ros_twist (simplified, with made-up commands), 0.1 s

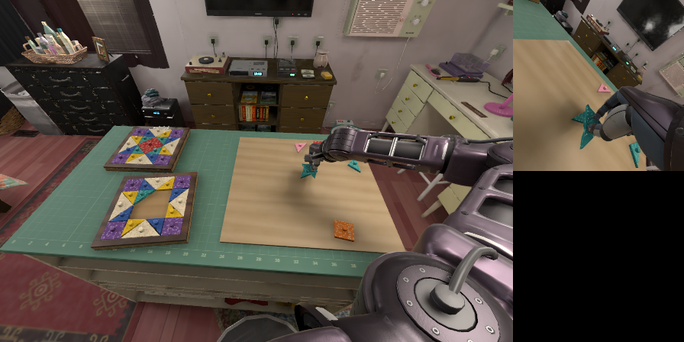R 432 -412 938, 0 0 -100, 92 -39 1, 0, tips 13 30 105, 13 49 105, 5 37 61, -8 33 54, -18 33 49. Base. Head -28 48. Camera 114 -35 1418, 60 -31 -74, -47 -88 0

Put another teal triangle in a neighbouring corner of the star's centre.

twist: {linear: {x: 0.114, y: 0.214, z: 0.001}, angular: {x: 0.00, y: 0.00, z: 0.23}}
gripper: {position: 0.000}
thumb: {thumb_x: 0.000, thumb_y: 0.000, thumb_z: 0.000}
index: {index_x: 0.000, index_y: 0.000, index_z: 0.000}
middle: {middle_x: 0.000, middle_y: 0.000, middle_z: 0.000}
ring: {ring_x: 0.000, ring_y: 0.000, ring_z: 0.000}
little: {little_x: 0.000, little_y: 0.000, little_z: 0.000}
cmd_vel: {linear: {x: 0.000, y: 0.000}, angular: {z: 0.00}}
head: {pan: 0.00, tilt: 0.00}
